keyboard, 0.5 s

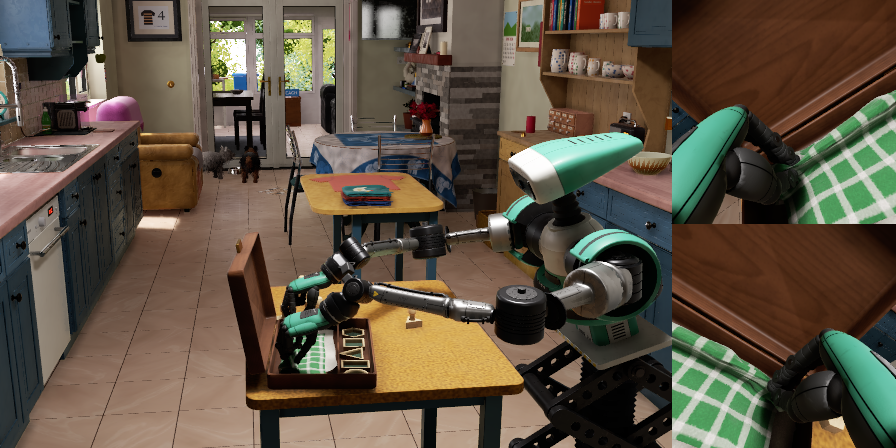R -101 666 1697, -22 97 -12, -97 -23 -2, 0, tips 15 41 124, 24 47 125, 6 52 125, -10 43 56, -22 42 51. L -98 669 1501, -23 97 10, 97 23 -2, 0, tips 14 -35 124, 24 -49 125, 6 -51 125, -10 -43 56, -22 -42 51. Base. Camera 714, 0 24 97, 100 0 0

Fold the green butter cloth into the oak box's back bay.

R> d66 r78 w1 l8 L> d66 r77 w2 l7
